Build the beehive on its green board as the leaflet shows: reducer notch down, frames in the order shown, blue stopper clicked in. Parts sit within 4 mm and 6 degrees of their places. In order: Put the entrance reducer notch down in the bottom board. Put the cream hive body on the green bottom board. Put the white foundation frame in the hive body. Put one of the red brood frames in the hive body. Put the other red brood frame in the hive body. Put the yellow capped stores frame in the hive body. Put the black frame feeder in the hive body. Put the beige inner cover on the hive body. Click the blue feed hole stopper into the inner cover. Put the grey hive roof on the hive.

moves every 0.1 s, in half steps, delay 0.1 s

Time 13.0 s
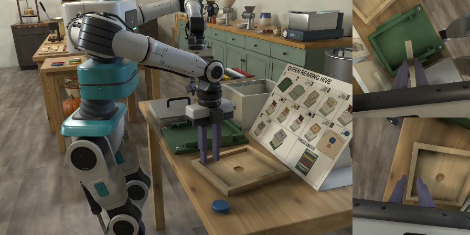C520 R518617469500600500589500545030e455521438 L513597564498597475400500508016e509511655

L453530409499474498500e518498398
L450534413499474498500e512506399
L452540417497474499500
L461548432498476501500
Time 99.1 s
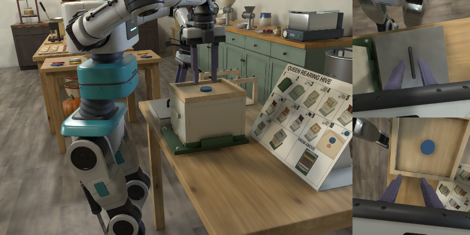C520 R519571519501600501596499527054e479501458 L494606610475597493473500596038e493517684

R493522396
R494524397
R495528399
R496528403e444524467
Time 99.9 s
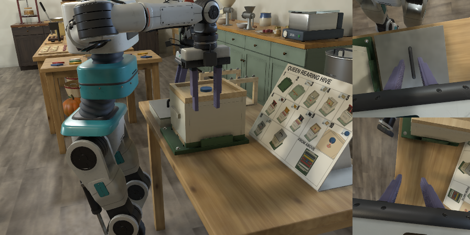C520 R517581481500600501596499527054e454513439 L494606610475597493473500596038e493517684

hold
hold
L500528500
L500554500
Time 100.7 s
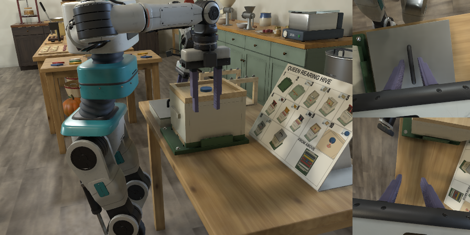C520 R517581481500600500596500527054e454514439 L494617610475596494473499596038e495523682

hold
L500500500500500500462
L500502500
hold
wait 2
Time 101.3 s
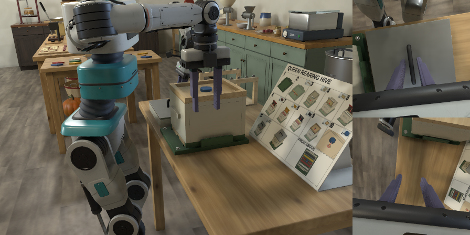C520 R517581481500600500596500527054e454514439 L494618610475597493473499596021e495523682

hold
hold
hold
L500468500e494478506
L500434500e489460509
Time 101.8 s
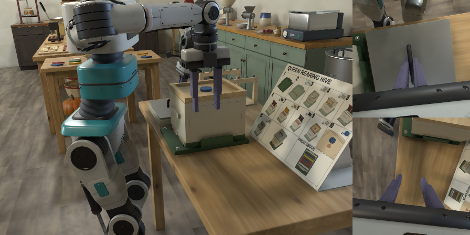C520 R517581481500600500596500527054e454514439 L494617610475597494473499596011e495523682

L504408502
L505394509500498500500
L510390513500486500500
L515392514500474500500
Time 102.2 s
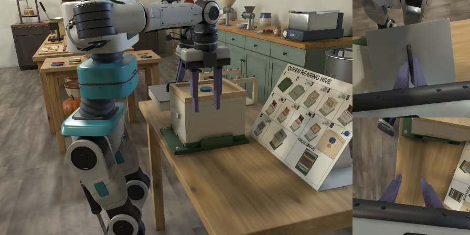C520 R517581481500600500596500527054e454513439 L495597612475597493471500596011e491515685

L519394517500468500500e458466527
L527398519500464500500e460468523
L535400517500462500500e469474515
L545404511500464500500e481472506
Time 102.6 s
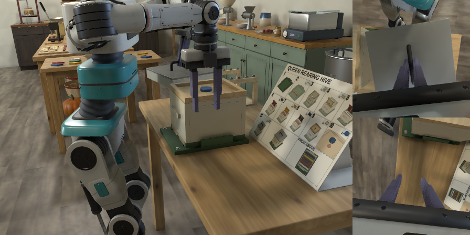C520 R517581481500600500596500527054e454514439 L500574615477597487447500585011e482508691

L551414496500466500500e499468489
L556424477502466499500e516464475
L557434454501466497500e528460461
L554444433499466498500e535458448
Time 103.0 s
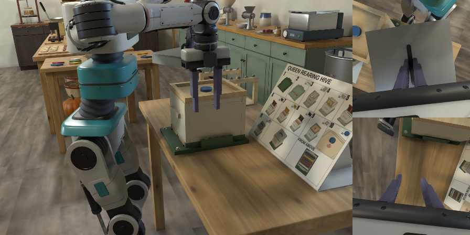C520 R517581481500600500596500527054e454514439 L511556613482597481426499568011e482501689

L545454417499464498500e537458440
L539462407499464498500e536458434
L529470398499464498500e532458431
L522476398499464498500e527462427
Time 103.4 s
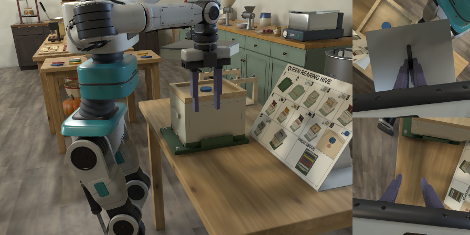C520 R517581481500600500596500527054e454513439 L520547597487597478412499548011e490491676

L514482395499464498500e524464424
L509490394499464498500e520468422
L504500394499464498500e516470419
L501508396497464499500e512474420
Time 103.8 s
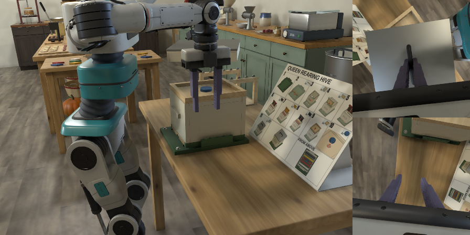C520 R517581481500600500596500527054e454513439 L524544571495597475402500517011e495483658

L497522405497464499500e508480424
L495540418499466498500e506488430
L494556437499468498500e506496441
L493566456500472500500e506500453
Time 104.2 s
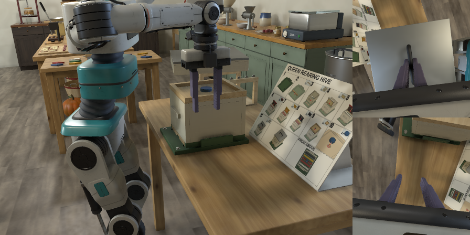C520 R517581481500600500596500527054e454514439 L523551551503597475401500490011e497479641

L496566477500476500500e505502469
L498554492500480500500e503502482
L500530500e501502495
L501506502500498500500
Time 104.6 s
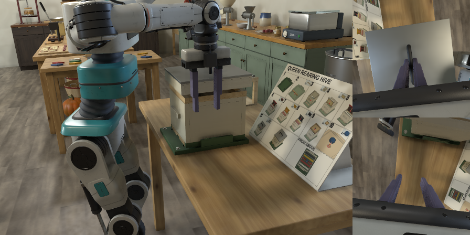C520 R517581481500600500596500527054e454513439 L522565546507597475404500472011e499479633

L501496502
hold
hold
L500502500
L501506502
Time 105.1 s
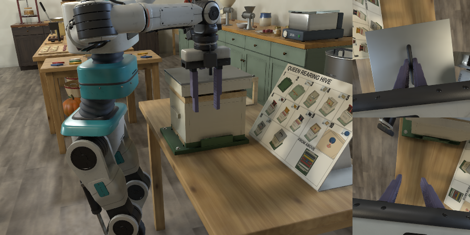C520 R517581481500600500596500527054e454513439 L522565546507597475404500472011e499479633

L499508503
L498508501
L498508501
L498508501
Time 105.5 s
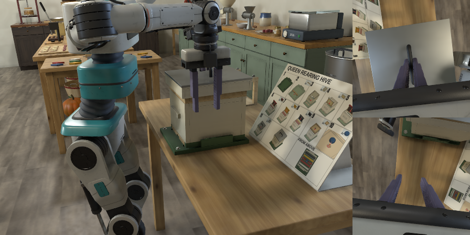C520 R517581481500600500596500527054e454513439 L522567546507597475404500472011e499480633

L498508501
L500508500
L500508500
L500508500
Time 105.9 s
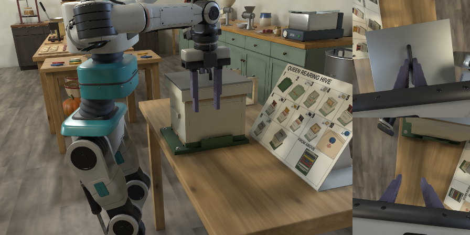C520 R517581481500600500596500527054e454513439 L522570547507597475404500472011e500481632

L498508501
L498508501
L500508500
L500508500
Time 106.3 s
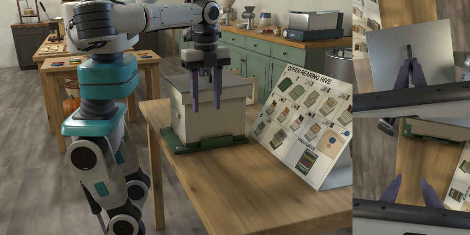C520 R517581481500600500596500527054e454513439 L522572547507597475404500472011e500482632

L500508500
L498508501
L498508501
L500508500
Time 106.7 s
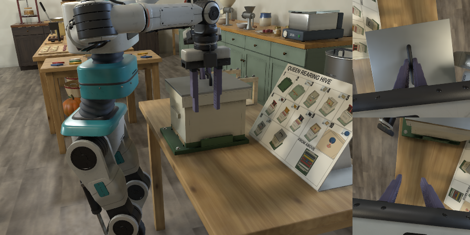C520 R517581481500600500596500527054e454513439 L522575546507597475404500472011e501482631

L500506500
hold
hold
L500496500
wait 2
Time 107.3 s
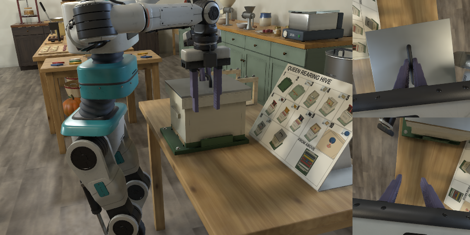C520 R517581481500600500596500527054e454513439 L522576546507597475404500473011e501483631

hold
L500500500500500500525
hold
hold
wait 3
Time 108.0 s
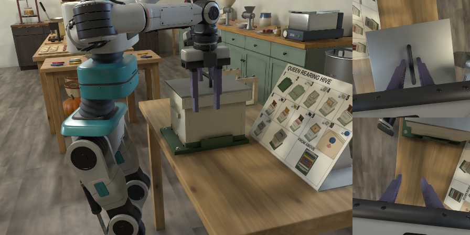C520 R517581481500600500596500527054e454513439 L522576546507597475404500473036e501483631

L500496500
L500474500
L499450503
L500436509
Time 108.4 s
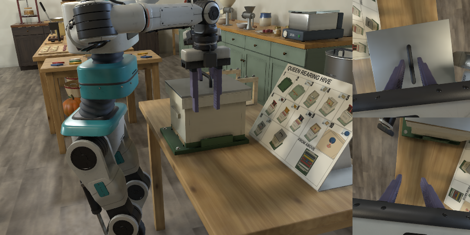C520 R517581481500600500596500527054e454513439 L522574546507597475404500473036e501482631

L502432515
L506440531
L505452550
L506464570
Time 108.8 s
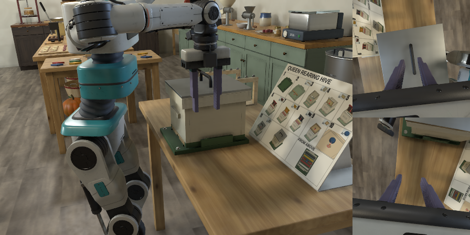C520 R517581481500600500596500527054e454513439 L523560550507597475404500472036e498478637

L506476584e477496577
L506492591e475502581
L504502588e476510578
L503506570e482512561
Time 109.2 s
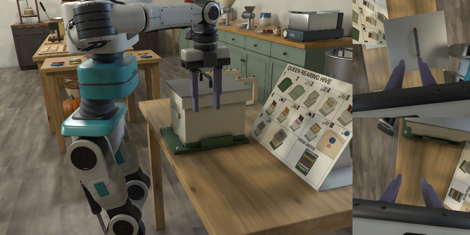C520 R517581481500600500596500527054e454513439 L524554568507596475404500473036e493478654

L502506547e486510540
L500506525
hold
L500500500500500500500
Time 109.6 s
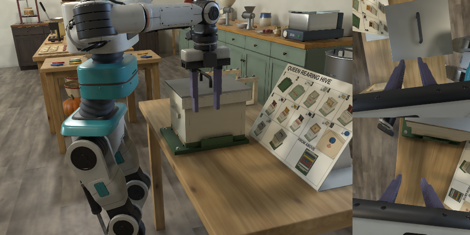C520 R517581481500600500596500527054e454514439 L524556579507597475404500473036e490480664

hold
hold
hold
hold
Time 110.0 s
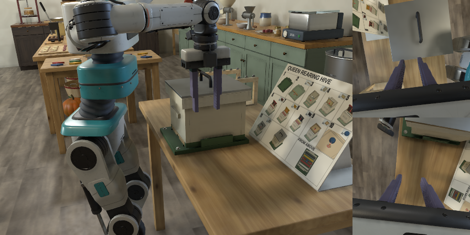C520 R517581481500600500596500527054e454514439 L524556579507597475404500473036e490480664

hold
hold
hold
hold
